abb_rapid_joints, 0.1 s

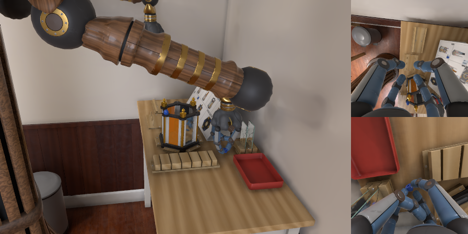R joints 37 71 -105 86 68 -76 -42, 705 -179 31, 1 -5 -100, -12 99 -5, 0, tips 0 34 121, 19 -1 180, 0 27 180, -18 -2 181. L joints 59 94 -95 103 92 -84 -112, 677 346 301, 0 -1 -100, 92 40 0, 39, tips 0 29 179, 29 0 179, 0 -29 179, -29 0 178. Torso joints 404. Camera -122 -893 694, 55 71 -44, 80 -60 3
T_ROB_R: MoveAbsJ [37.3,70.5,-105.4,86.3,68.4,-76.3,-42.0], vmax, fine, tool0;
T_ROB_R: g_MoveTo 0.0;
T_ROB_R: Set_thumb [0.0,34.0,120.8];
T_ROB_R: Set_index [19.2,-0.7,180.3];
T_ROB_R: Set_middle [0.1,26.6,180.0];
T_ROB_R: Set_ring [-17.7,-1.5,180.8];
T_ROB_L: MoveAbsJ [59.0,93.7,-95.1,103.3,92.3,-83.6,-112.4], vmax, fine, tool0;
T_ROB_L: g_MoveTo 39.3;
T_ROB_L: Set_thumb [0.0,29.4,178.6];
T_ROB_L: Set_index [29.4,-0.5,178.6];
T_ROB_L: Set_middle [0.0,-29.5,178.6];
T_ROB_L: Set_ring [-29.2,0.4,178.5];
Set_torso [403.9];

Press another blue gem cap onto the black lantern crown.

T_ROB_R: MoveAbsJ [37.7,71.4,-104.6,87.7,68.9,-77.5,-41.7], vmax, fine, tool0;
T_ROB_R: Set_thumb [0.0,33.9,120.9];
T_ROB_R: Set_index [17.4,0.1,179.0];
T_ROB_R: Set_middle [0.1,26.5,180.0];
T_ROB_R: Set_ring [-15.2,-1.8,179.7];
T_ROB_L: g_MoveTo 39.1;
T_ROB_L: Set_thumb [0.0,29.5,178.1];
T_ROB_L: Set_index [29.7,-0.5,178.2];
T_ROB_L: Set_middle [-0.6,-29.2,178.3];
T_ROB_L: Set_ring [-29.9,0.3,178.2];
